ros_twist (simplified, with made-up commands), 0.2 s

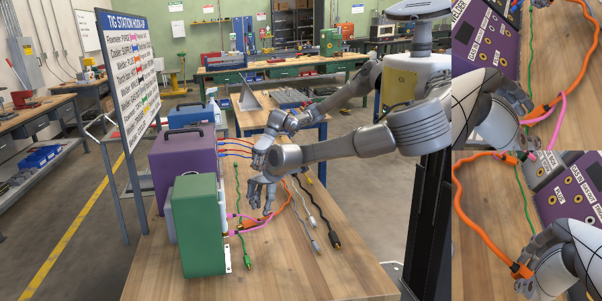R 606 -191 52, 15 -15 -98, 71 71 0, 20, tips 16 32 133, 26 68 135, 7 69 135, -11 47 60. L 667 211 88, 17 12 -98, -42 91 4, 40, tips 14 -22 134, 26 -79 136, 7 -78 135, -11 -44 72. Base. Camera 774 1116 650, -1 -93 -36, -99 5 -9

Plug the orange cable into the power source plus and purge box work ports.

right_twist: {linear: {x: 0.000, y: 0.000, z: 0.000}, angular: {x: 0.00, y: 0.00, z: 0.00}}
right_gripper: {position: 0.005}
right_thumb: {thumb_x: 0.000, thumb_y: 0.000, thumb_z: 0.000}
right_index: {index_x: 0.000, index_y: 0.000, index_z: 0.000}
right_middle: {middle_x: 0.000, middle_y: 0.000, middle_z: 0.000}
right_ring: {ring_x: 0.000, ring_y: 0.000, ring_z: 0.000}
left_twist: {linear: {x: 0.068, y: -0.102, z: -0.053}, angular: {x: 0.10, y: 0.01, z: -0.15}}
left_gripper: {position: 0.040}
left_thumb: {thumb_x: 0.000, thumb_y: 0.000, thumb_z: 0.000}
left_index: {index_x: 0.000, index_y: 0.000, index_z: 0.000}
left_middle: {middle_x: 0.000, middle_y: 0.000, middle_z: 0.000}
left_ring: {ring_x: 0.000, ring_y: 0.000, ring_z: 0.000}
cmd_vel: {linear: {x: 0.000, y: 0.000}, angular: {z: 0.00}}
